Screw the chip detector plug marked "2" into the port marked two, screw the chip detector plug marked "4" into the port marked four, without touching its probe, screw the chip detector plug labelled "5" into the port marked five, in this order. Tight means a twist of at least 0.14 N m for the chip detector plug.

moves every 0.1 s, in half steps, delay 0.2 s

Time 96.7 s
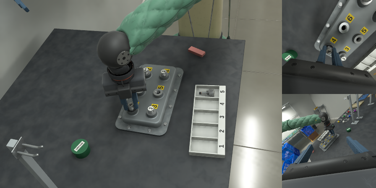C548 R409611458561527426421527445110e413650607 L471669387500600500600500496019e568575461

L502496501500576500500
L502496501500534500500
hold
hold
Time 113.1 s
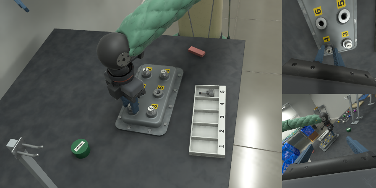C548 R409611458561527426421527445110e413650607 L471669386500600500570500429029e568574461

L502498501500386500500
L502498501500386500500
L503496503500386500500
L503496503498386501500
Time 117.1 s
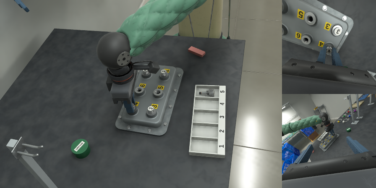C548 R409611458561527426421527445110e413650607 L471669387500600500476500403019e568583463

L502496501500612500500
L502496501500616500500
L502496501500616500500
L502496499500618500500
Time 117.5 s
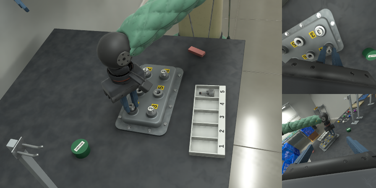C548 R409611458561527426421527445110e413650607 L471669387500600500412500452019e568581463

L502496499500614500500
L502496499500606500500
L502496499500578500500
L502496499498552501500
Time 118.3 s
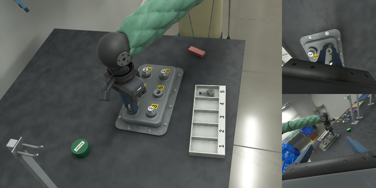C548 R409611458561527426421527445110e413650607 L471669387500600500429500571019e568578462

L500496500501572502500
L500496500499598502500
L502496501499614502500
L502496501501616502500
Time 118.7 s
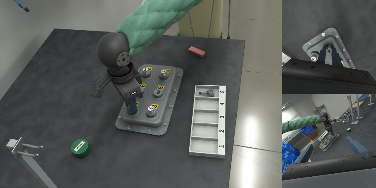C548 R410611458561527426421527445110e413650607 L471669387501600500460500592019e568578462

L501496502500614500500
L501496502500614500500
L501496502501616502500
L501496502501616502500
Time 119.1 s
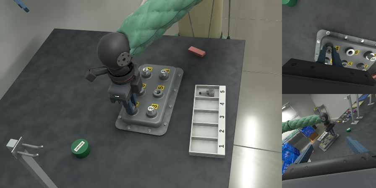C548 R409611458561527426421527445110e413650607 L471669386500600500540500592019e568577461

L502496501500614500500
L501496502500614500500
L501496502500616500500
L501496502500614500500
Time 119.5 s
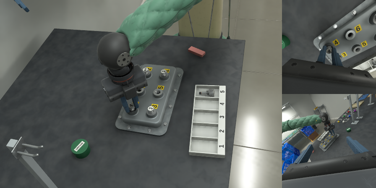C548 R409611458561527426421527445110e413650607 L471669386500600500595500532019e568576461

L502496501500616500500
L502496501500606500500
L502496501500564500500
L502496501500524500500
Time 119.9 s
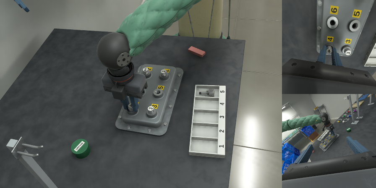C548 R409611458561527426421527445110e413650607 L471669386500600500587500451019e567575461

hold
hold
L502496501500498500510
hold
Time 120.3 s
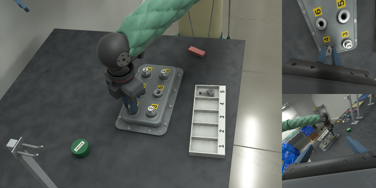C548 R409611458561527426421527445110e413650607 L471670386500600500569500428019e567574461

hold
hold
L503496503500490500500
L503496503500450500500
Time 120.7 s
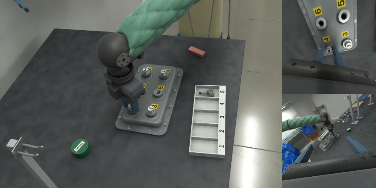C548 R409611458561527426421527445110e413650607 L471670386500600500570500429029e567574461

L503496503500408500500
L502496501500390500500
L502496501500386500500
L503496503498384501500
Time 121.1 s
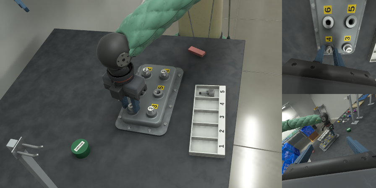C548 R409611458561527426421527445110e413650607 L471670386500600500590500456029e567575461

L505498503498384501500
L504496501500386500500
L502496501500386500500
L501496504500384500500
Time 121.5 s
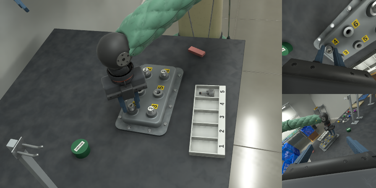C548 R409611458561527426421527445110e413650607 L471670386500600500593500537029e568575461

L503498503500384500500
L503496503498386501500
L503496503498386501500
L504496501500386500500e471520516
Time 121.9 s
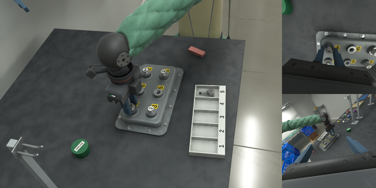C548 R409611458561527426421527445110e413650607 L471669386500600500535499594029e567576461

L504496501500386500500
L503498503500384500500
L501496502498384501500
L502496501500382500500
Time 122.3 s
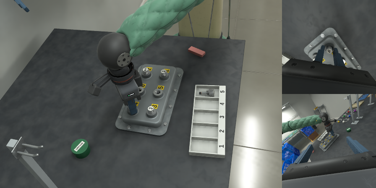C548 R409611458561527426421527445110e413650607 L471670386500600500454500589029e568578462

L503496503500384500500
L503496503500384500500
L503496503500384500500
L502496501500386500500
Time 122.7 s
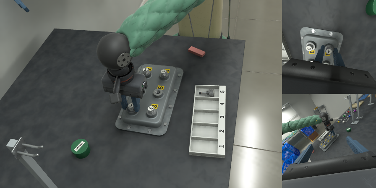C548 R409611458561527426421527445110e413650607 L471669386500600500403500526029e568580462

L502498501500386500500
L502496501500386500500
L502496501500386500500
L503496503499386498500
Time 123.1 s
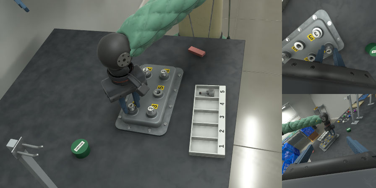C548 R409611458561527426421527445110e413650607 L471670386500600501416500445029e568581463

L503496503500384500500
L503496503500384500500
L504498501500394500500
L503496503500436500500
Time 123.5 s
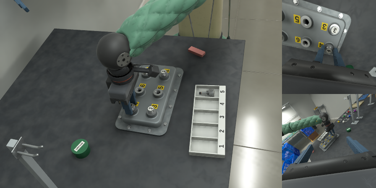C548 R409611458561527426421527445110e413650607 L471669387500600500483500401029e568583463

hold
L502496501
L502496501500500500500
L502496501500500500471
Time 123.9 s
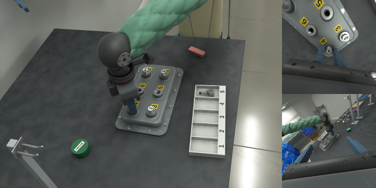C548 R409611458561527426421527445110e413650607 L471670387500600500532500405029e569584464

hold
hold
L502496501
L502496501498510501500
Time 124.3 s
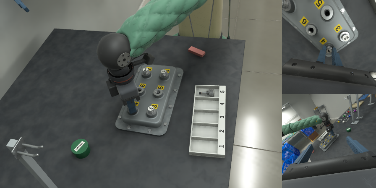C548 R409611458561527426421527445110e413650607 L471670387500600501532500405019e568584464

L502496501498546501500
L502496501500584500500
L502496501500602500500
L502496501500608500500
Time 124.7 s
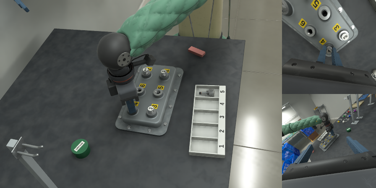C548 R409611458561527426421527445110e413650607 L471670387500600500519500402019e568583464

L502496501500608500500
L502496501500608500500
L502496501500606500500
L502496501500606500500
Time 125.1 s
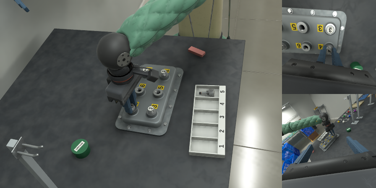C548 R409611458561527426421527445110e413650607 L471670387500600500446500416019e568582463

L502496501500606500500
L502496501500608500500
L502496501500606500500
L502496501500606500500
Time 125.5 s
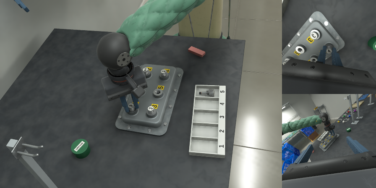C548 R409611458561527426421527445110e413650607 L471670387500600500403500477019e568580463

L502496501500604500500
L502496501500606500500
L502496501500606500500
L502496501500606500500
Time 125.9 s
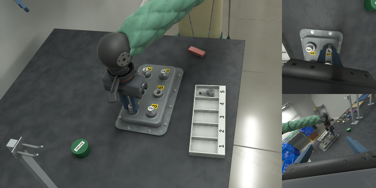C548 R409611458561527426421527445110e413650607 L471670387500600500414500552019e568579462

L502496501500594500500
L502496501500582500500
L501496502500566500500
L501496502500556500500
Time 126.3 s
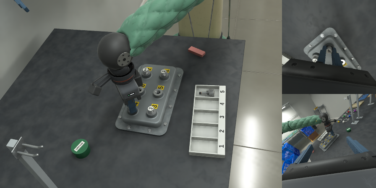C548 R409611458561527426421527445110e413650607 L471670387500600500471500596019e568578462

L501496502500548500500
L502496501500540500500
L502496501500536500500
L502496501500532500500
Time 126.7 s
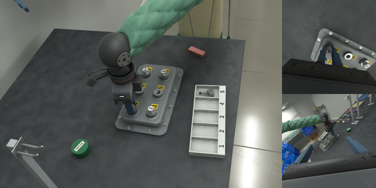C548 R410611458561527426421527445110e413650607 L471670387500600500513500599019e568577461

L501496502500526500500
L501496502500520500500
hold
hold
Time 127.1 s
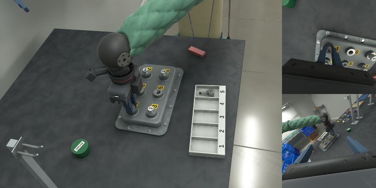C548 R409611458561527426421527445110e413650607 L471670387500600500535500594019e568577461

L503496503
hold
hold
hold
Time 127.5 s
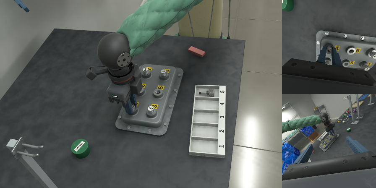C548 R409611458561527426421527445110e413650607 L471670387500600500539500592019e568577461

hold
L503496503500500500510
L503496503500500500504
hold
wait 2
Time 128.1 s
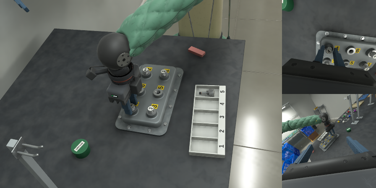C548 R409611458561527426421527445110e413650607 L471670387500600500539500592029e568577461

hold
L502490501501500502500
L504476501501500504500
L511464501502500508500
L519460503504498514500
